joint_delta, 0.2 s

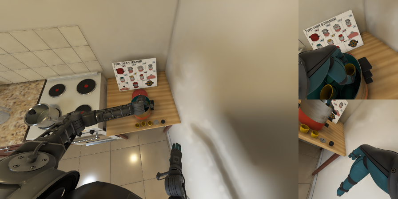R joints -44 15 -27 129 -38 -47 29, 267 -132 978, 16 -15 -98, 97 20 13, 96, tips 15 -12 123, 21 106 124, 4 106 125, -13 107 122. L joints 22 40 -55 101 2 -70 100, 523 202 978, 15 -20 -97, -80 -60 0, 22, tips 15 -21 124, 15 -70 125, 6 -45 64, -11 -42 57. Torso joints 676. Base. Head 25 63. Camera 217 27 1740, 41 19 -89, 43 -90 0

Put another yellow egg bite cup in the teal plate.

Ri500500500r500500500 L497491496481491510502485t501493499i501507499m500500500r500500500 B500500500
